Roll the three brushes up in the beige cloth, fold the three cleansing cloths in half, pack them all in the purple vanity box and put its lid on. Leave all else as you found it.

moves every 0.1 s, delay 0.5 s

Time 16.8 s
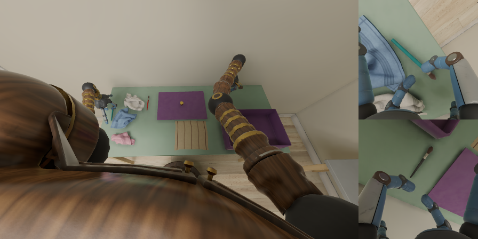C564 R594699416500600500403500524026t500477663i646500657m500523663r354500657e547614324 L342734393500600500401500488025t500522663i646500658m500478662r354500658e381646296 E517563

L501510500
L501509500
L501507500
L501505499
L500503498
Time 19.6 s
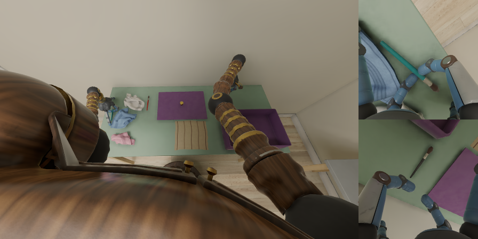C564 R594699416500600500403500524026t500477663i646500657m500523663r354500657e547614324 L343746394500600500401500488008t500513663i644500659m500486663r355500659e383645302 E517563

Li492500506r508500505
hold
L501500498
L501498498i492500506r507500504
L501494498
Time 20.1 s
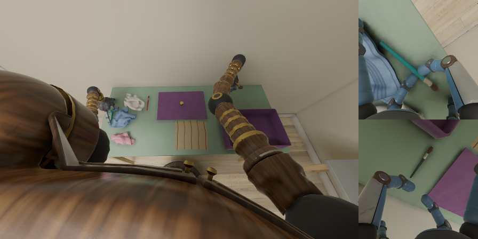C564 R594699416500600500403500524026t500477663i646500657m500523663r354500657e547614324 L342745394500600500401500488007t500513663i638500664m500486663r365500666e382645302 E517563

L501491498i492500505r506500504
L501490499
L501489499i495500503r504500503
L501489498i495500503r505500503
L501489498
L501490499e496495502
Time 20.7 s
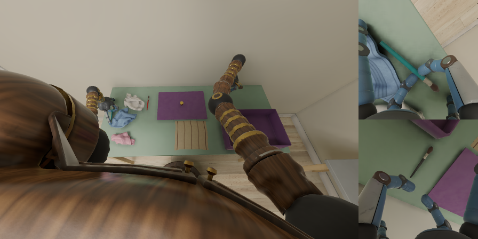C564 R594699416500600500403500524026t500477663i646500657m500523663r354500657e547614324 L342744394500600500401500488007t500513663i633500668m500486663r371500669e382645301 E517563

L501490499
L500489499
L500489499
L501490498
L501493498
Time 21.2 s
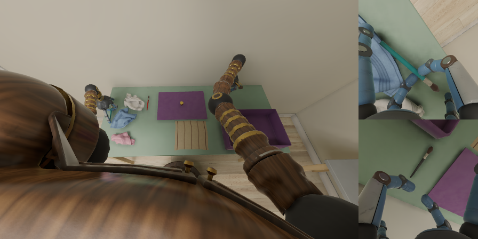C564 R594699416500600500403500524026t500477663i646500657m500523663r354500657e547614324 L343739394500600500401500488007t500513663i624500673m500486663r377500674e382646299 E517563

hold
hold
hold
L503494497500499500500
L505489495500498500500
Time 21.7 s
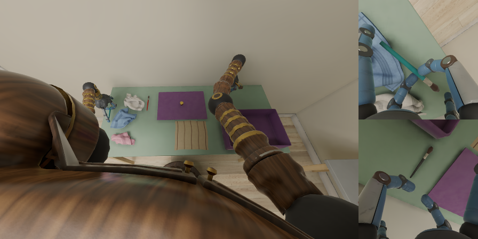C564 R594699416500600500403500524026t500477663i646500657m500523663r354500657e547614324 L343734394500600500401500488007t500513663i624500674m500486663r378500674e381646297 E517563

L508484491500497500500
L511480489500497500500
L515478488500496500500
L516478487500496500500
L518483486499496500500
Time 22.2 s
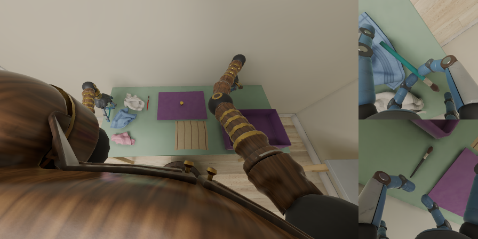C564 R594699416500600500403500524026t500477663i646500657m500523663r354500657e547614324 L343733393500600500401500487007t500513663i624500674m500486663r378500674e381646297 E517563

L519488487499495500500
L520494488499494499500
L521498488499493499500e511509493
L524499487500492500500e514510491
L528500487500492500500
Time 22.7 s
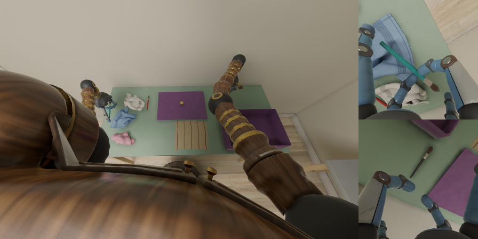C564 R594699416500600500403500524026t500477663i646500657m500523663r354500657e547614324 L350722388500600501402500480007t500513663i623500674m500486663r378500674e384651289 E517563

L530499486499492500500
L532499485499491500500
L534499485500491500500e536518494
L537500485500491499500e547519497
L539500484499490499500e553518499
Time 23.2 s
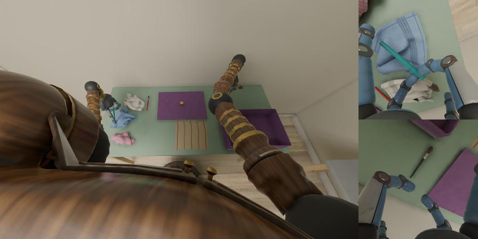C564 R594699416500600500403500524026t500477663i646500657m500523663r354500657e547614324 L362720382500600501406500467007t500513663i623500674m500486663r378500674e391658282 E517563

L541499483499490500500e554515499
L543500482499490501500e551511494
L543500481499490501500
L544500482499490500500
L545500482499490500500
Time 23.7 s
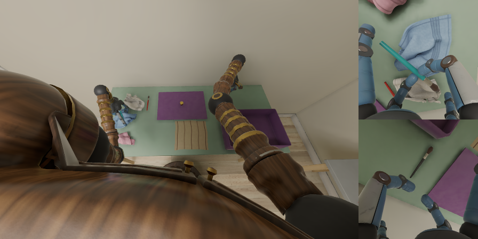C564 R594699416500600500403500524026t500477663i646500657m500523663r354500657e547614324 L380720374501600501413501451007t500512663i623500674m500486663r378500674e411668276 E517563

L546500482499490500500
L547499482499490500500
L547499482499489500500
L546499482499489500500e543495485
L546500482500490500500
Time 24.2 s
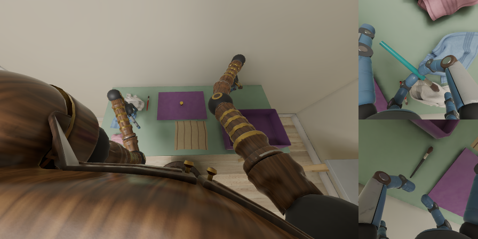C564 R594699416500600500403500524026t500477663i646500657m500523663r354500657e546614324 L402720365500600501424501435007t500512663i623500674m500486663r378500674e439674271 E517563

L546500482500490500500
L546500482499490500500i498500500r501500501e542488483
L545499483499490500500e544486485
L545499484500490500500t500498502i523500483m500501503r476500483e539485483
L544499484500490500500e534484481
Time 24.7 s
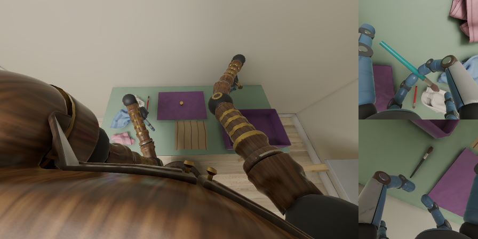C564 R594699416500600500403500524026t500477663i646500657m500523663r354500657e546614324 L427720356500600500439500421004t500511662i623500674m500487662r378500674e465673262 E517563

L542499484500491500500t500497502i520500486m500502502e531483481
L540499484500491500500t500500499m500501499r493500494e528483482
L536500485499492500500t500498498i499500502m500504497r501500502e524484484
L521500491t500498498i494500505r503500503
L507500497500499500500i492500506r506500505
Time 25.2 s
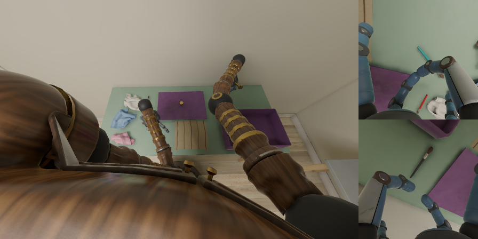C564 R593699416500600500403500524026t500477663i646500657m500523663r354500657e546614324 L451720347500600500455500411000t500509662i633500667m500491662r367500668e489665252 E517563

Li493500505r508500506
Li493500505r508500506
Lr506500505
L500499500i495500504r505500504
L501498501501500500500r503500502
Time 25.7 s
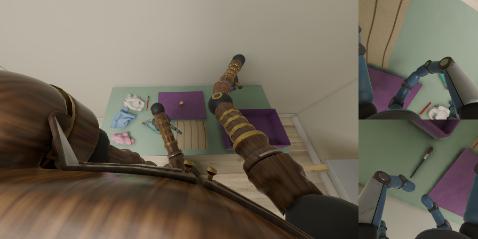C564 R593699417500600500403500524026t500477663i646500657m500523663r354500657e546614324 L468720341500600500467500406000t500508662i642500661m500492662r357500660e502657242 E517563

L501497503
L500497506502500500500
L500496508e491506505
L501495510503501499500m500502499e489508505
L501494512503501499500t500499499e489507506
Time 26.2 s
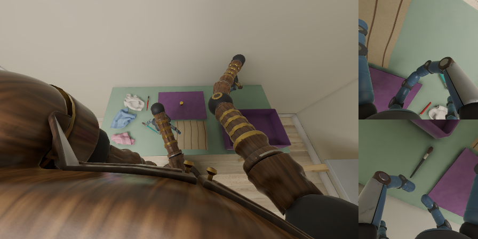C564 R593699417500600500403500524026t500477663i646500657m500523663r354500657e546614324 L468720341500600500467500405000t500508663i633500668m500492662r367500668e503657242 E517563

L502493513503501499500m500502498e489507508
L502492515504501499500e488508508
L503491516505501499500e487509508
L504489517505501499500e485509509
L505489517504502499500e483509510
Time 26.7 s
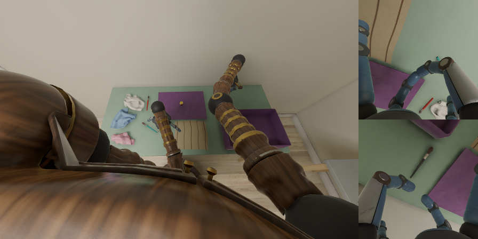C564 R593699417500600500403500524026t500477663i646500657m500523663r354500657e546614324 L469718346500600504467504406000t500508663i632500669m500491662r368500668e500658243 E517563

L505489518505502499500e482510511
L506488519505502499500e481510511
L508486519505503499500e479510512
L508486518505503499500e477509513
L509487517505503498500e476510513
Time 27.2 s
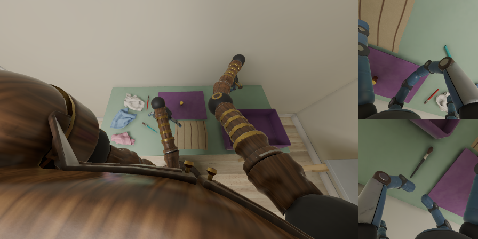C564 R593699417500600500403500524026t500477663i646500657m500523663r354500657e546614324 L471713355502599511465511407000t500508662i632500669m500491662r368500668e494662247 E517563

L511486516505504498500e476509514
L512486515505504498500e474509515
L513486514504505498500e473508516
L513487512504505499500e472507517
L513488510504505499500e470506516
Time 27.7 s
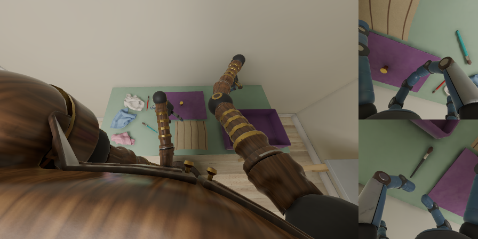C564 R593699416500600500403500524026t500477663i646500657m500523663r354500657e546614324 L475707366503598519461519410000t500508662i632500669m500491662r368500668e483667252 E517563

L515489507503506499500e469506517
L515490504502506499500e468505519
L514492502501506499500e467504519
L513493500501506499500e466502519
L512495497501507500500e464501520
